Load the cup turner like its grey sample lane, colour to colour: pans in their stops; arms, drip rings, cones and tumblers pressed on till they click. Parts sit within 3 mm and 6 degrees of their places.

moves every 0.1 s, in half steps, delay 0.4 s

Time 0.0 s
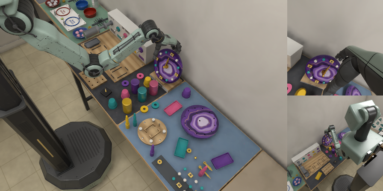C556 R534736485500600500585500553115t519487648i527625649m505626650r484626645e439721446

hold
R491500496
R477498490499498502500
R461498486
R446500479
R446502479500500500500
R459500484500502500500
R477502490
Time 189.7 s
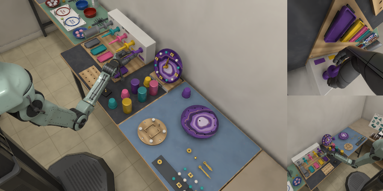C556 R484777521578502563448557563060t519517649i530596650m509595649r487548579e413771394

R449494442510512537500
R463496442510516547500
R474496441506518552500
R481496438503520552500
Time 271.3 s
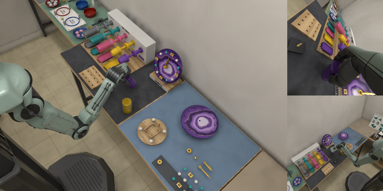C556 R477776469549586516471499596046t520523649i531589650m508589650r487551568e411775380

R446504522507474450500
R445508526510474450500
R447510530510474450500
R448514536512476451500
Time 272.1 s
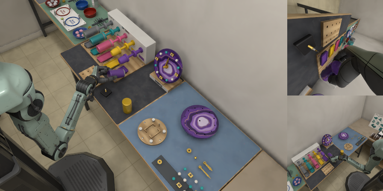C556 R453775479582528549444525579046t520523649i532589650m508589650r487551568e392777354

R514502525
R514500515
R506500505
hold
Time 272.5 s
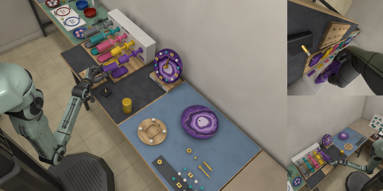C556 R445776488579501561442535574046t520523649i532589650m508589650r487551568e392777352

hold
hold
hold
R507500508
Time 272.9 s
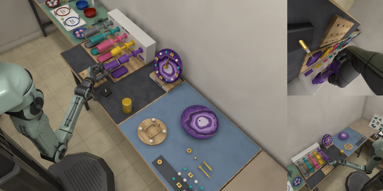C556 R448776491578500562442534574046t520523649i532589650m508589650r487551568e392777354

R516498515499502502500
R524498521
R531500526499500502500
R539500532
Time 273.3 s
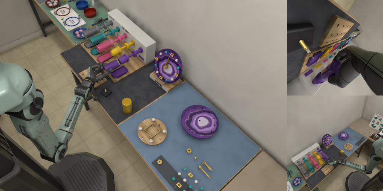C556 R448776491578500562442534574046t520523649i532589650m508589650r487551568e393777355

R542500534
R538500529
R529500522
R522498517
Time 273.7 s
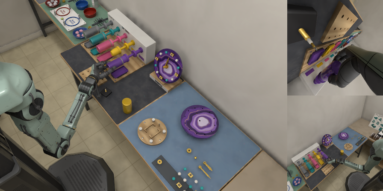C556 R455776497579502562442534574046t520523649i532589650m508589650r487551568e395778363

R529498522
R529500522
R528500519
hold
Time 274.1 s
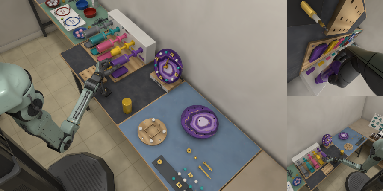C556 R460776501579502562441534574046t519523649i532589650m508589649r487551568e398777368

hold
R516498509
R506498502
R501498498
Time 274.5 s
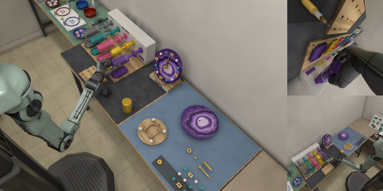C556 R460777501578502562441534573046t518523648i532588649m507588648r487551568e398777369

R498498496
R498498496
hold
hold
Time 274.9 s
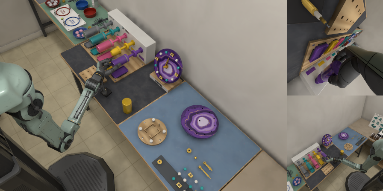C556 R460776501578502562441534573046t518523649i532588650m507588649r487551568e398777368

R498500496t503528494i498487498m500487497
Rt500501500i500499500m500499500
R499500494t500499500i500501500m500501500
hold
Rt500500499
R498500499i499500500m500500499
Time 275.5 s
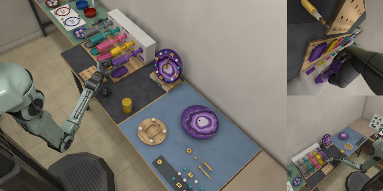C556 R460776501578502562441534573047t518522649i532588650m507588649r487551568e398777368

Rt500496500i500504500m500504500r500500501
Rt501492500i499508500m500509500r500498505
Rt501491500i499512499m501512500r500499506
Rt501494500i499508500m501508500r500499506
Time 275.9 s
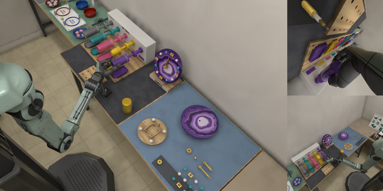C556 R460776501579502562442534574051t518520648i533591650m507591649r487551568e397777367

Rt501498500i499502500m501503500r500499506
Rm500499500r500498505
R494500495m500498500r500499504
R481500486498498499500i500499500
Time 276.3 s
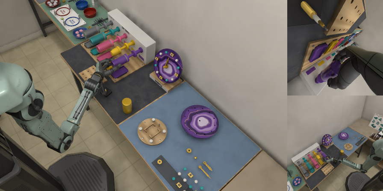C556 R460776501579502562442534574069t519512648i531601650m508601649r487550573e397777367

R471500476
R466498469502500501500
R471494458500504510500
R488488446497508520500
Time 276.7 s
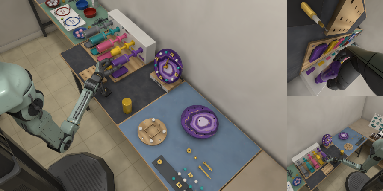C556 R458777500579502562442534574070t520511648i531601650m508601649r487548579e397778365

R507482438494512528500
R523478430492518537500
R532476424492522541500
R537478423490524540500
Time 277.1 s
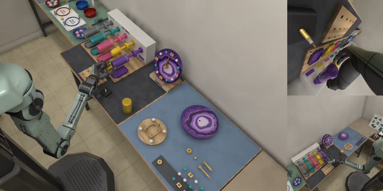C556 R452776492579506561441532574070t520511648i531600650m508601649r487548580e393778357

R542480424488526539500
R542484424488526539500
R541486426490528540500
R542488427490530540500
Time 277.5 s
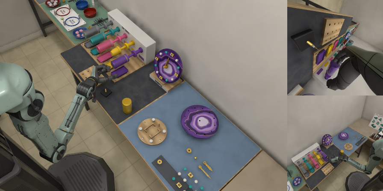C556 R457772475581532549444520580070t520511648i531600650m508601649r487548580e391777355

R541490428490530540500
R541490431491530538500
R542490434492530537500
R539492437494530538500
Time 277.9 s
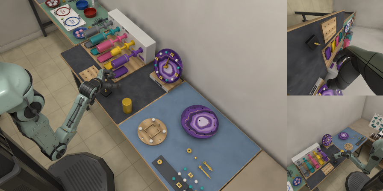C556 R465770458575558531455511589070t520511648i531600650m508601649r487548580e394778361

R538494443497530538500
R536498452498528536500
R530502463499526532500
R522508474501522526500
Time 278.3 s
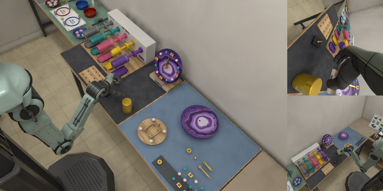C556 R473769442560579512473505596070t520511648i531600650m508601649r487548580e403777368

R514514485501514516500
R505520494
R501520498
hold
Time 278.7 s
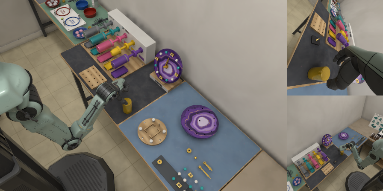C556 R479770431539592502492501600070t520511648i531600650m508601649r487548580e412776371

R500502500500500500500
hold
hold
hold
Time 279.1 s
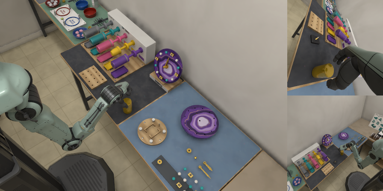C556 R480773430535594501496500600070t520511648i531600650m508601649r487548580e410776370

R499512502
R500528503
R500542500
R498548499
R500540500
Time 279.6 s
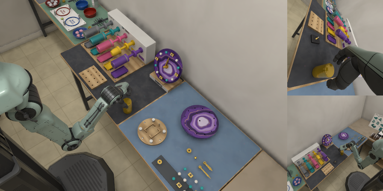C556 R480774430535594501496500600070t520511648i531600650m508601649r487548580e410776369

R500528500
R500514500
hold
hold
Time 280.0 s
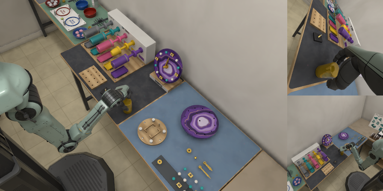C556 R480783430534594501496501600070t520511648i531600650m508601649r487548580e404777366

Rt500503500i500498500m500499500
Rt500506500i500495500m500495500
Rt500509500i500492500m500492500
Rt500511500i500490500m500490500
Rt500511500i500489500m500489500
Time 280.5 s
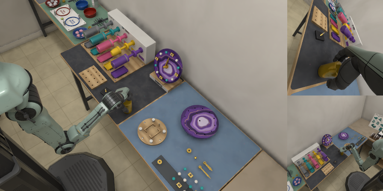C556 R480786430535594501496500600069t520512648i531600650m508600649r487548580e403777366

Rt500509500i500501500m500489500
Rt500507499i499496499m500498499
Rt502527494i498486497m499490496r500500497
Rt504545485i498476494m499480492r500500496
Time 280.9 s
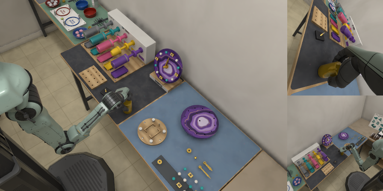C556 R480786430535594501496500600050t520521649i531591650m508590650r487548580e403777366

Rt505549481i498473493m499476491
R500498500t506550481i497471493m499474491r500500497
R500484500r500500497
R499466504r500500497
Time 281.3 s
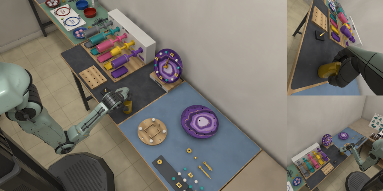C556 R480786430535594501496500600047t519524648i531591650m508590649r487549577e403777366

R496452519497492490500r500501497
R491444538496482479500t505550480r500501497
R483442560494474471500
R475438576498468463500r500501497
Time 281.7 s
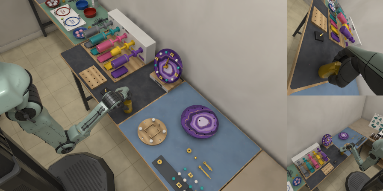C556 R480782430535594501496500600046t520524649i530590650m507588649r487549573e405777367

R467440585500466460500
R463444587501466458500
R455450586501468458500t504550480i498471492r500502499
R453452587504468458500
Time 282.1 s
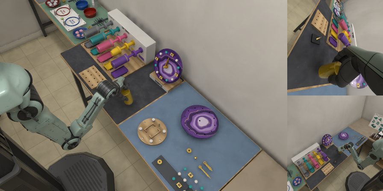C556 R477769443553584506478507597046t520524649i530590650m507589649r487550570e409776373

R448456586507468458500
R444462585507468458500
R439472582508470456500
R436482579509470454500
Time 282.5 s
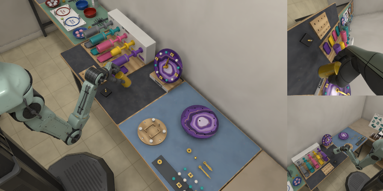C556 R469756463574563522459517590046t520524649i531590650m507589649r487552568e408775379

R434494575508470453500
R434508568508472453500
R436528559506472452500
R437544551503472452500
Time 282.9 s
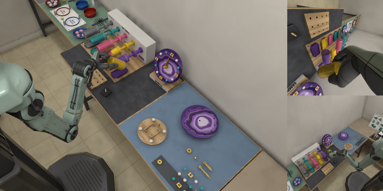C556 R456748483584534543447529580046t520524649i532590650m507589650r487552568e402776380

R438564539500474453500
R443582530499474452500
R454594521496474455500
R469594514494478461500
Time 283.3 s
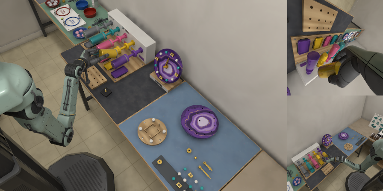C556 R441752498580502560446547570046t520524649i532590650m507589650r487552568e397777372

R490578513495484474500
R509556514495490484500
R522532517497496490500
R527512518
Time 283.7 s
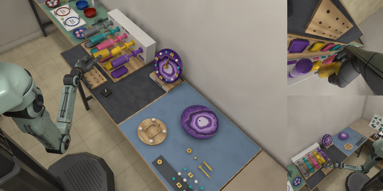C556 R430769504564479574454566559046t520524649i532590650m507589650r487552568e395778363

R517502510
hold
hold
hold
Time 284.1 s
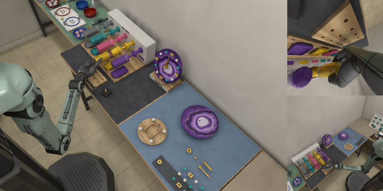C556 R433776508559475577457571556046t520524649i532590650m507589650r487552568e395778365

hold
R508500506498500503500
R516500512495500506500
R522500517
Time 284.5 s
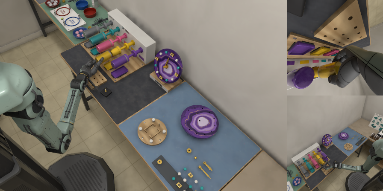C556 R434776508559475577457571556046t520524649i532590650m507589650r487552568e395778365

R529500522
R538500529
R545498534
R539498532
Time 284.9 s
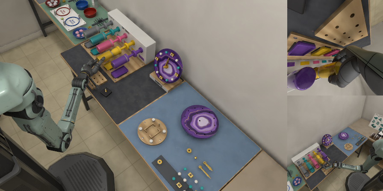C556 R437777511560478577455570555046t520524649i532590650m507589650r487552568e396777369

R529498524
R521498518
R526496522
R526496522
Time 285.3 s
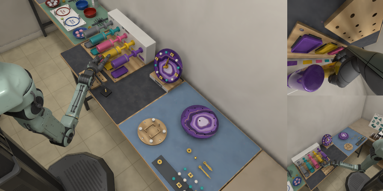C556 R446777518560478577455570555046t520524649i532590650m507589650r487552568e399776377

R523494520500502500500
hold
hold
R513496510
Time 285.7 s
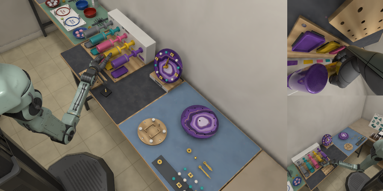C556 R447777519559479578454571554046t516523648i532588649m506588649r487552568e400776378

R504496501
R501498498
R498498496
hold
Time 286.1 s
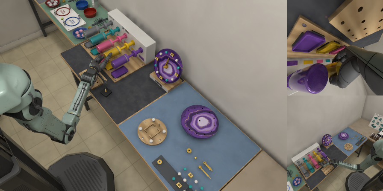C556 R447777518560479577454571554046t517524648i532588649m506588649r487552568e400776378

hold
R498498496t505539488i497480495m501481494
Rt501514498i499493499m500493499
Rt499500500i500501500m499500500
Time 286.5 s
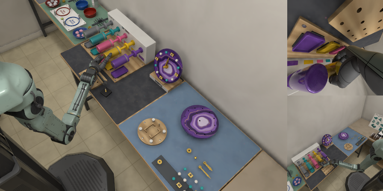C556 R446777518560479577455571554046t517524648i532589650m506588649r487552568e400776377

R501498496t499500500m499500500
Rt500500499i500501500m500501500
hold
Rt500498500i500502500m500502500
Rt501493500i499506500m501506500r500498503
Rt502491501i498511500m502511500r500497507
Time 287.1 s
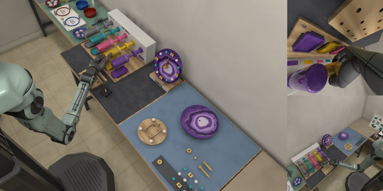C556 R446777518560479577455571555051t517521648i533591650m506591650r487552568e399776377

Rt502492500i498511500m502511500r500497508
Ri499505500m501506500r500499507
Rt501499500i500499500m501500500r500499505
R497500498i500497500m500497500
R487502490i500497500r500500502
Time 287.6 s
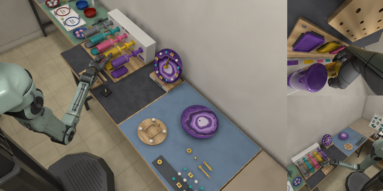C556 R446776518560479577455571555067t518514649i531600650m508600650r487549573e399776377

R475502484499498502500
R458500469
R447494458
R439478452
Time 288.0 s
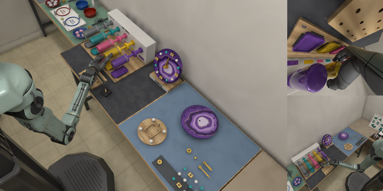C556 R446777517560479577455571555070t519512648i531601650m508601650r487548579e399777376

R439462452
R440456453
R444456458
R458464469
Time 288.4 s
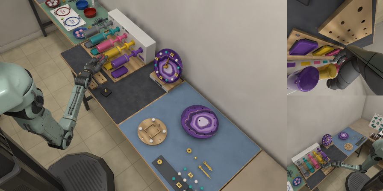C556 R436776510560480578454571554069t520512649i531600650m508601650r487549580e396778366

R473476480
R487488490
hold
hold
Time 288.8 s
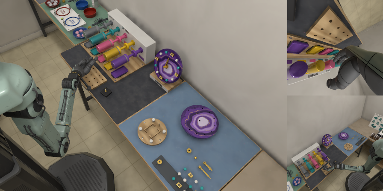C556 R423767500560480578454571554069t520512649i531600650m508601650r487549580e395778358

hold
hold
hold
hold
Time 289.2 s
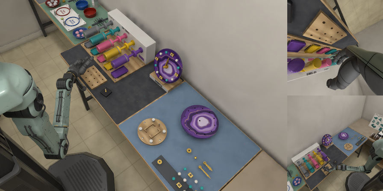C556 R420764498560480578454571554069t520512649i531600650m508601650r487549580e395778357

hold
hold
hold
hold
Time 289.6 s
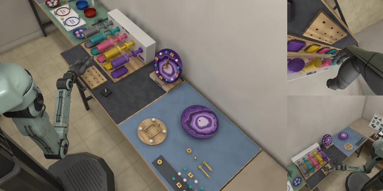C556 R420764498560479578454570554069t520512649i531600650m508601650r487549580e395778357

hold
hold
hold
hold
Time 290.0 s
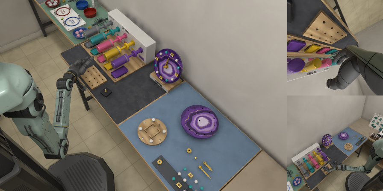C556 R420764498560479578454570554069t520512649i531600650m508601650r487549580e395778357

done
